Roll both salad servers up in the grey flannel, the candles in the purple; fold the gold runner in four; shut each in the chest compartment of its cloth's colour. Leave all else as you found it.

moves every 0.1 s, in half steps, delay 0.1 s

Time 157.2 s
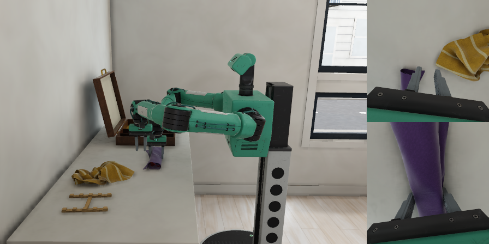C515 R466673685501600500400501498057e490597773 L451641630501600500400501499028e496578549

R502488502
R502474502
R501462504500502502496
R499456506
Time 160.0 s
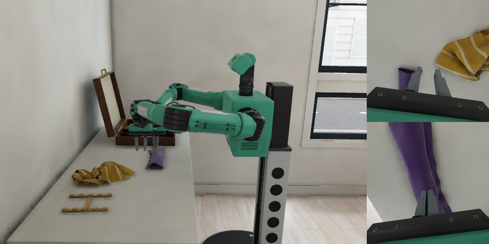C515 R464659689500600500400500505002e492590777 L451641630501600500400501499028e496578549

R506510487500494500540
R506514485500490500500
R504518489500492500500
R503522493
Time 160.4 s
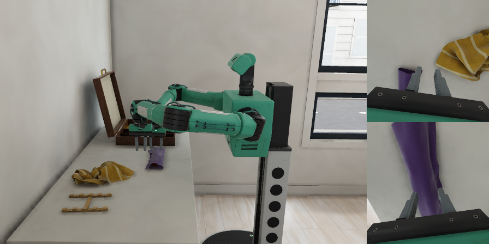C515 R465661686500600500400500500044e491591775 L451641630501600500400501499028e496578549

R504524497
R504526497
R502524500
R502518500
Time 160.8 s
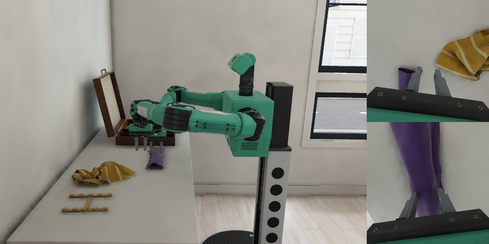C515 R465666685500600500400500499044e490594774 L451641630501600500400501499028e496578549

R502510500
R502504500
hold
hold
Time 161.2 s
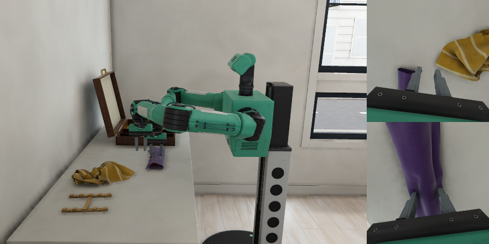C515 R465669685500600500400500499044e490596774 L451641630501600500400501499028e496578549

R502500502500500500495
hold
R502498500500500500495
hold
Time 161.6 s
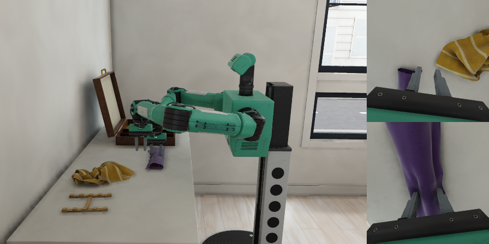C515 R465670685500600500400500499034e490596774 L451641630501600500400501499028e496578549

R500498500500500502495
hold
R502498500500500500495
hold
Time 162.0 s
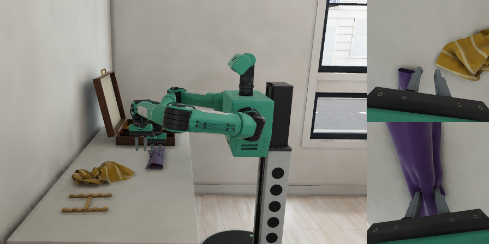C515 R465669685500600500400500499027e490596774 L451641630501600500400501499028e496578549

R502500500500500500495
hold
R500504502500500500495
hold
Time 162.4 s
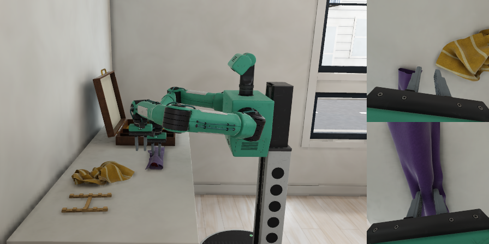C515 R465669685500600500400500499024e490596773 L451641630501600500400501499028e496578549

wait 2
R502498502
R502494502
R500486502498498502500
R502478502
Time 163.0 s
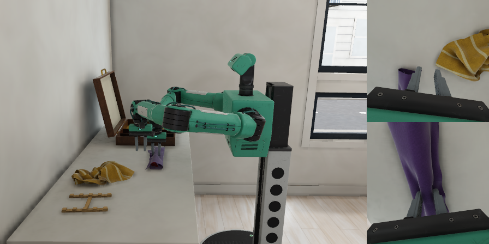C515 R465668685500600500400500499024e490596774 L451641630501600500400501499028e496578549

R502476502
R502476500
R502476500
R502474500
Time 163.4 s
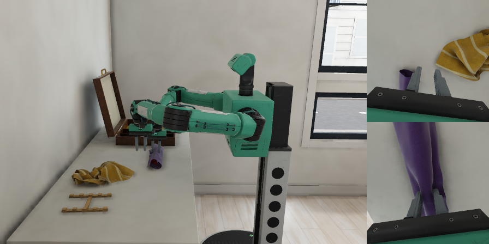C515 R465664686499600500400499498024e491594775 L451641630501600500400501499028e496578549

R500480502
R500486502
hold
hold
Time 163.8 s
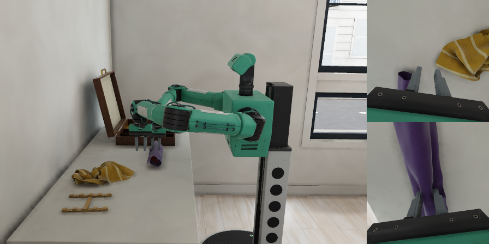C515 R465661686500600500400500498024e491592775 L451641630501600500400501499028e496578549

hold
hold
hold
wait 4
R501480506500504500500
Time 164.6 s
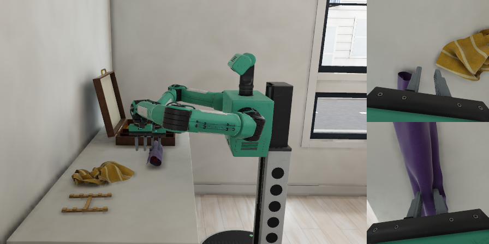C515 R465661686500600500400500498024e491592775 L451641630501600500400501499028e496578549

R500462514500508500500
R498450525500510500500e512472514
R493448532500514500500
R491462536500520500500
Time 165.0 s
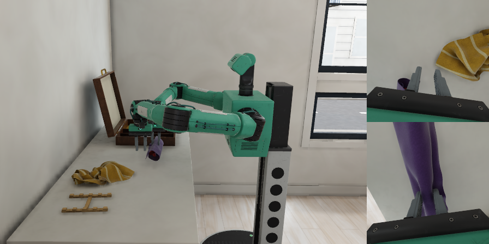C515 R464653690500600500400500504024e493588778 L451641630501600500400501499028e496578549

R490478542500526500500
R491486546500528498500
R489486548500530500500
R488486551502530500500
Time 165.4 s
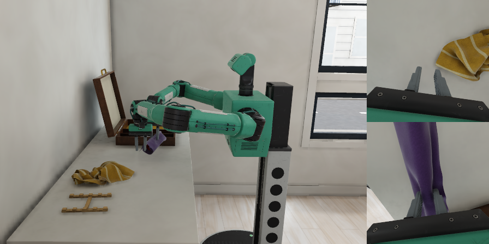C515 R461648699500600499403500524024e498586784 L451641630501600500400501499028e496578549

R488488553502528500500
R488490554500528500500
R489490558500528500500
R487490561500528500500e529494530
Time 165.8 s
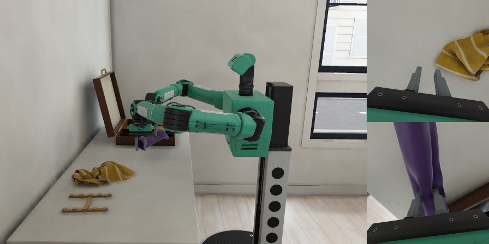C515 R458647711500600500411500545024e504586792 L451641630501600500400501499028e496578549

R487492561500530500500
R487494559500528500500
R487494559502528500500
R487494561502530500500
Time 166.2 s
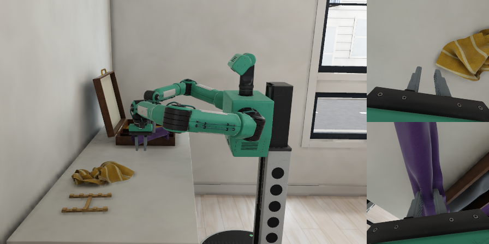C515 R455646725500600500423500563024e511586799 L451641630501600500400501499028e496578549

R487494559500528502500
R489496558500528502500
R487496561500528500500
R487496561500528500500
